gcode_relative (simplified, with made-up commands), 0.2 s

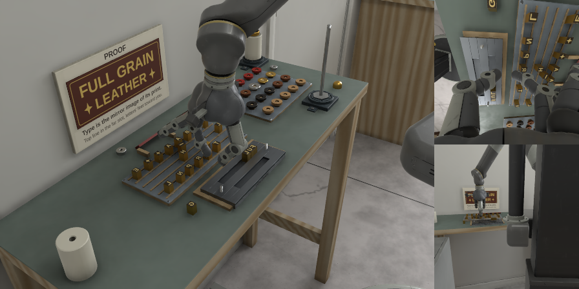R 446 403 69, 10 2 -99, 96 26 10, 21, tips 0 -23 176, 30 124 158, 0 21 178, -30 119 162. Base. Camera -170 885 631, 64 -51 -57, -64 -77 -3

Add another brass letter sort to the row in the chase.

G91 G1 X6.4 Y40.0 Z0.1 A-0.2 B1.2 C0.0 S20.8
M100 (index) 0.0 0.9 -0.9
M100 (ring) 0.0 -0.1 0.4
